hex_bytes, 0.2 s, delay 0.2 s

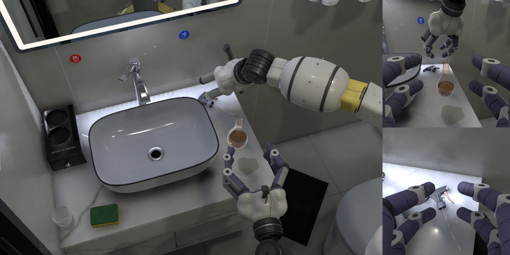R 72 1193 1057, -34 79 51, 87 6 49, 43, tips 29 -34 235, 29 35 235, -29 35 235, -29 -35 235. L 165 1150 702, -12 0 99, 99 0 12, 100, tips 29 63 235, 29 -63 234, -29 -63 235, -29 63 235. Camera 2032, -2 81 58, 100 3 0

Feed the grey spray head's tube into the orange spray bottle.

7AD7C690D7EA7D37F4E748008107FE8007EA7FC8007F77FC8008167FC8007FF80080080080080F800800800800800800800800800800800800
